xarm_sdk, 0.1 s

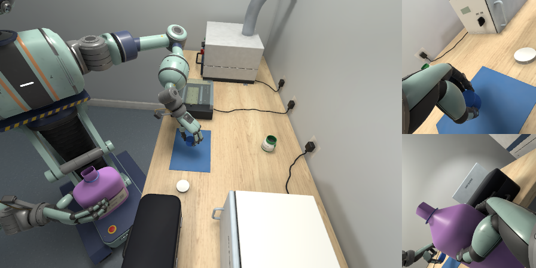R 417 -5 127, -12 99 -1, 99 12 -1, 69, tips 15 8 124, 21 92 126, 3 92 125, -13 92 121. L 408 392 72, 0 1 -100, -93 -36 0, 30, tips 16 -25 124, 24 -69 125, 5 -70 125, -10 -42 56. Camera 804 54 697, -47 48 -74, 67 74 5
right.set_servo_cartesian([417.3, -5.1, 127.0, -143.7, -89.4, 60.9])
right.set_gripper_position(615)
right.move_thumb(14.8, 7.7, 124.5)
right.move_index(20.6, 91.9, 125.6)
right.move_middle(3.4, 92.4, 125.1)
right.move_ring(-13.1, 92.2, 121.5)
left.set_servo_cartesian([408.4, 391.9, 71.5, -180.0, 0.3, -68.7])
left.set_gripper_position(267)
left.move_thumb(15.7, -24.5, 124.0)
left.move_index(23.9, -69.0, 125.3)
left.move_middle(5.1, -70.4, 125.0)
left.move_ring(-9.8, -42.2, 56.3)

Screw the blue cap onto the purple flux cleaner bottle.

right.set_servo_cartesian([417.3, -4.9, 127.9, -137.4, -89.5, 54.6])
right.set_gripper_position(483)
right.move_thumb(19.7, 54.8, 111.5)
right.move_index(20.9, 64.1, 123.6)
right.move_middle(4.0, 77.4, 123.3)
right.move_ring(-12.5, 83.3, 121.5)
left.set_servo_cartesian([423.0, 356.4, 103.5, -180.0, 0.3, -61.9])
left.set_gripper_position(138)
left.move_thumb(20.3, -66.3, 104.5)
left.move_index(20.8, -45.8, 117.0)
left.move_middle(5.1, -47.5, 115.0)
left.move_ring(-9.8, -41.5, 56.5)
